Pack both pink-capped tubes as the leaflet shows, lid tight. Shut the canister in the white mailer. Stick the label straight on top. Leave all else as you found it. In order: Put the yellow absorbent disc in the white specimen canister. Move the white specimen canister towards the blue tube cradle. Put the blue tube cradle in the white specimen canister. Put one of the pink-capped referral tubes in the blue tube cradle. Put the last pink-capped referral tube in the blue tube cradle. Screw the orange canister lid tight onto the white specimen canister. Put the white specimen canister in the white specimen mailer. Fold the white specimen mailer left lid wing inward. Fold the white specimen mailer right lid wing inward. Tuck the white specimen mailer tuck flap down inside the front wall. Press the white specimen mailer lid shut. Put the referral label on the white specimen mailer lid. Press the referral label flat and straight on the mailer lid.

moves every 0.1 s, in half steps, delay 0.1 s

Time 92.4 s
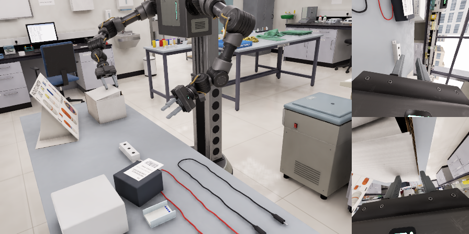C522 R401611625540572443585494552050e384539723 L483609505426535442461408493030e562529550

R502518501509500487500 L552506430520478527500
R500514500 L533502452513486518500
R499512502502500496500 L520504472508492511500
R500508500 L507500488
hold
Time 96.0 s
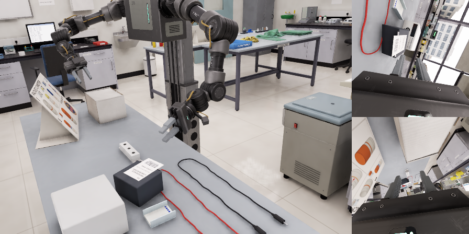C522 R372593605552571453576485563050e330530699 L478611463438531428480405476030e540532529

hold
hold
hold
hold
hold
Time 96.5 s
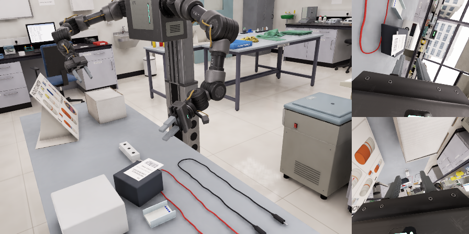C522 R373593606552571453577486563050e330530700 L479611464438531428480405477030e541532529

hold
L495524494
L484554481
L476576475500502500500
L477572473
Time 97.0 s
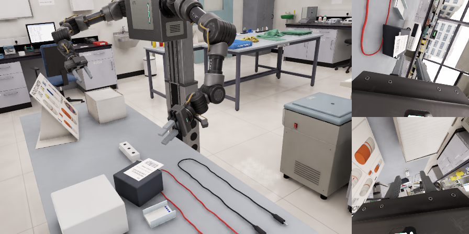C522 R373592606552571453577486563050e330530700 L477617461437531428480405477030e534541530

L479560477
L481546476
L479528475
L479520475
L484508481
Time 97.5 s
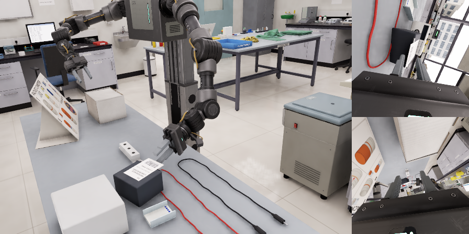C522 R373592606552571453577486563050e330530700 L472629455437530429480405477030e523555533

L493504492
hold
hold
hold
L500500500500500500470
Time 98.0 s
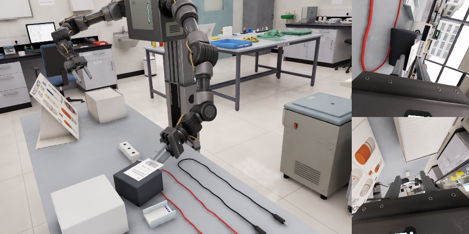C522 R373592606552571453577486563050e330530700 L470630453437531428480405477030e522556534

hold
hold
hold
hold
hold
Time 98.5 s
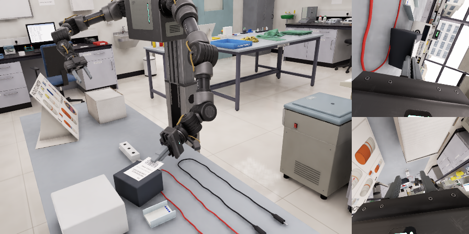C522 R373592606552571453576486563050e330530700 L470629453437529428481404478000e522556534

L505504506
L512492514
L517470520
L523446527e546424474
L519424524
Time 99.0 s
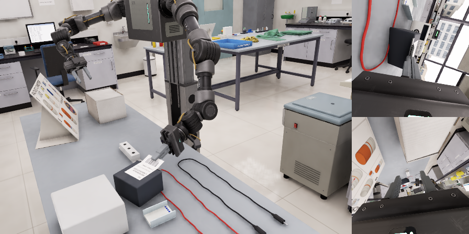C522 R373593606552571453576486563050e330530700 L472626455437530428480405477000e528547530

L517414520
L514418518
L512426514
L510444513
L507460508
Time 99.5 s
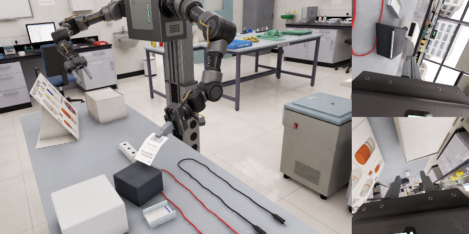C522 R373592606552571453576486563050e330530700 L476607460438531428480405477000e542529529

L504480505
hold
hold
hold
hold
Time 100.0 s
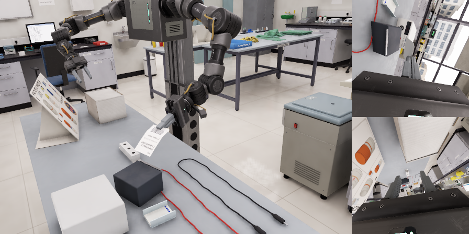C522 R373592606552571453576486563050e330530700 L477603461437531428480405477000e543527529

hold
B493500500
B481500501
B466500502
B454500502
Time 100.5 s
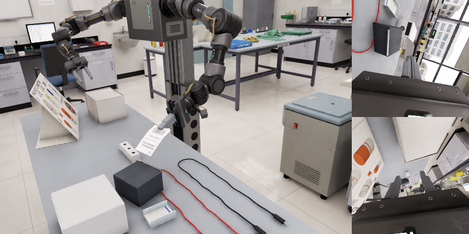C522 R376593608553571453576485563050e336530703 L481604463438531428479405477000e550527534

B444500502
B437500502
B435500503
B436500504
B439500504
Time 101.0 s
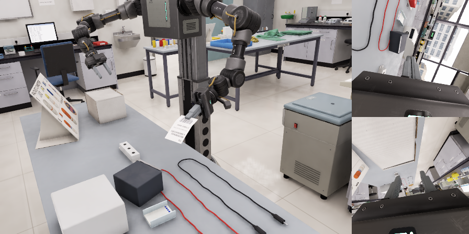C522 R401592627553571454575486564050e359530721 L507603483438530427480405477000e575527554

B446500504
B458500503
B471500503
B485500501
hold
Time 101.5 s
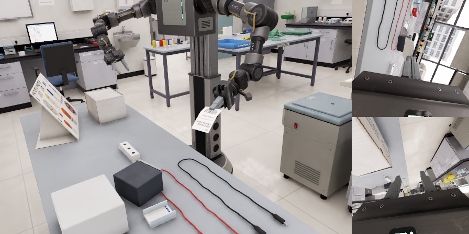C522 R420592640553571454575486565050e374530732 L528602498439530427481405477000e591527567

hold
hold
hold
hold
hold
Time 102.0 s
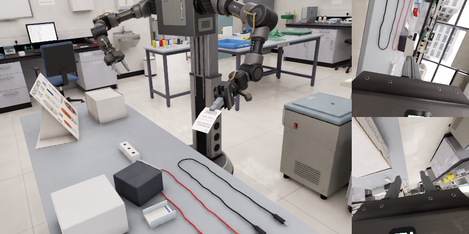C522 R419592640553571454575486565050e374530732 L527603497439531427480405477000e591527567

hold
hold
R445512495505504509464 L460492535500502500500
R394524493510508520500 L423484572500506500500
R359530492513510525500 L401478595500506500500
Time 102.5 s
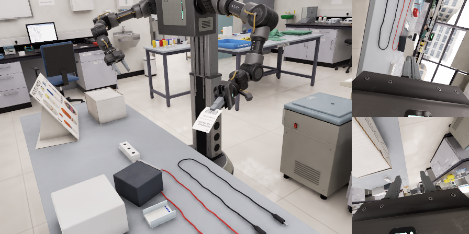C522 R413594639549574455576488563042e374527731 L522602501438531427480405477000e591526567

R358534493513508525500 L399478594500506500500
R359532492513508525500 L400480589500508500500
R365530491513510525500 L405482586500508500500e464516487
R385524491510508523500 L407480587500508500500e455520486
R408518494508506519500 L405478589500508500500e450526486
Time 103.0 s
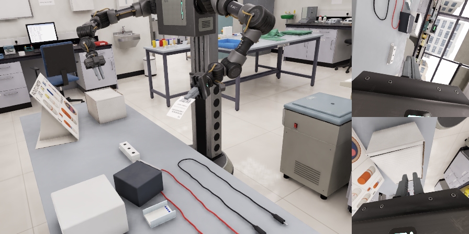C522 R379601637529587461583498556014e375521720 L498597524435531431479405478000e584530565

R438512498507504513500 L403480592500508500500e442540490
R463508499504504508500 L402478593500506500500e431546491
R483504499502502504500 L402478593500506500500e420554496
R493502499 L401478595500506500500e410560501
L399478596500506500500e406574513
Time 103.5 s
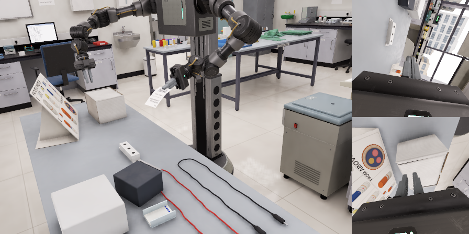C522 R367604636521591463584502554014e377520715 L474592547431531435477405479000e567542563

L397478600500506500500e411596532
L398480598499506502500e420618557
L402484596499506502500e426628579
L402488596499506502500e424630601
L405494593500506500500e423622618
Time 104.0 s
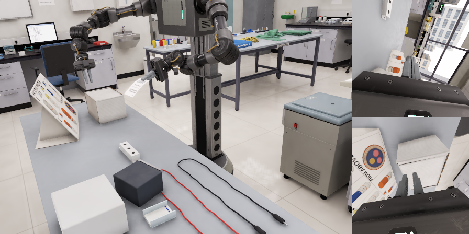C522 R367604636521591463584502554014e377520715 L448587571427531439476405480000e546569578

L405500593500506500500e427612633
L406506591499506502500e428592637
L407514590499506502500e425562619
L408520588497506500500e420532590
L408524588499506502500
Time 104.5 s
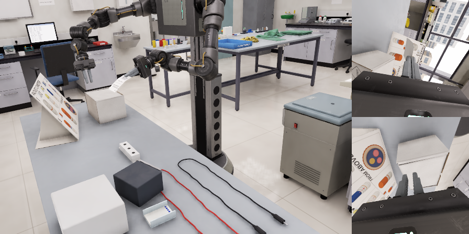C522 R367604636521591463584502554014e377520715 L425588594424531443475405481000e526589608

L407530590500508500500
L409532591500508500500
L411532588500508500500
L421530578500506500500e439490559
L439522559500504500500e451488543
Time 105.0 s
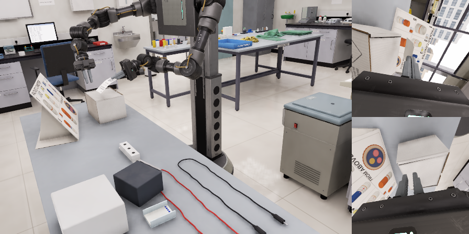C522 R367604636521591463584502554014e377520715 L402596616421531447474405483000e509589626

L459514539500504500500
L477510523
L493504509
L498500503
hold
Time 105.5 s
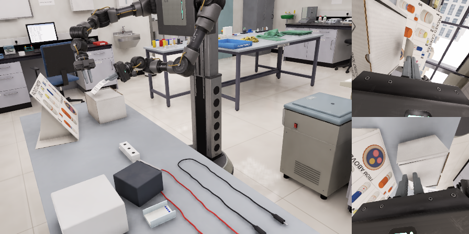C522 R367604636521591463584502554014e377520715 L394599624420531448474405483000e504588631

hold
hold
R508498493 L504516501
R517498488 L509532505
R528500471 L511542506
R533504455 L509538505
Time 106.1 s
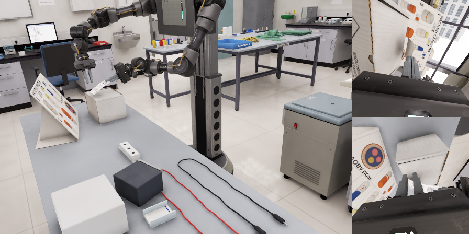C522 R369604635521591463584502554014e377521714 L395603624420531448474405483000e506589632

R540508440 L508534503
R543514432 L508532503
R542522434 L508530506
R535530446 L506524505
R524538466 L505518504
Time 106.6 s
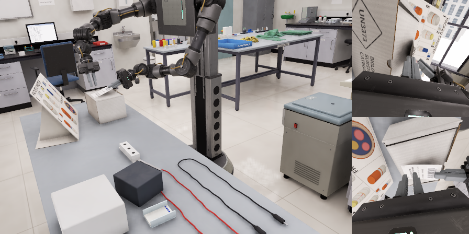C522 R379607620521591464584502554014e386524699 L396612625420531448474405483000e508591634

R515540481 L503512502
R506538492
R500530497
R499520502
R500510500
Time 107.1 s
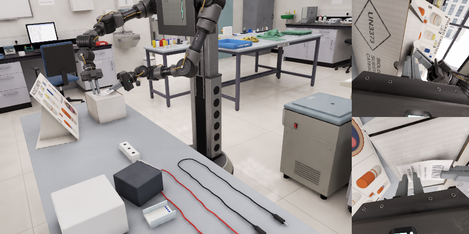C522 R381616616521591463584502554014e390529694 L397614626420531448474405483000e508591634

hold
hold
L500502500500500500512
hold
hold
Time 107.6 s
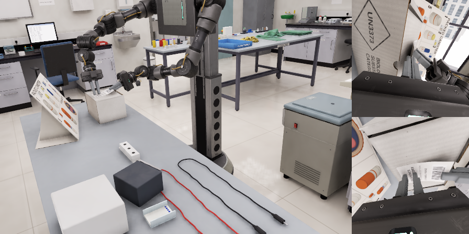C522 R381616616521591463584502554014e390529694 L397614626420531448474405483000e508591634

hold
L502498501
L508494506
L515492510
L522492514
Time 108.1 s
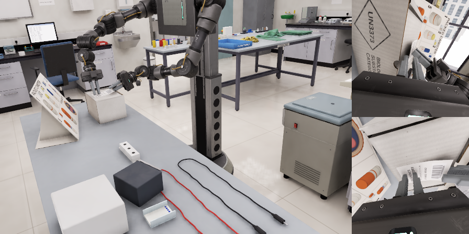C522 R381616616521591463584502554014e390529694 L398613627420531448474405483012e509592634

L528492517
L528490517
L526488513
L528474494e515502481
R500506500 L534458473
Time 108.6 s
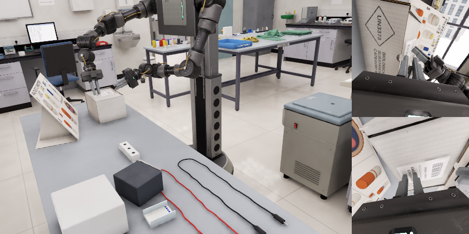C522 R381616616521591463584502554014e390529694 L405610631420531448474405483012e514593634

R503496502 L544454453
R509486507e481484521 L552462447
R528484519 L560468443e560510458
R547490531 L563468442e567510463
R541508529 L559472447e562504462
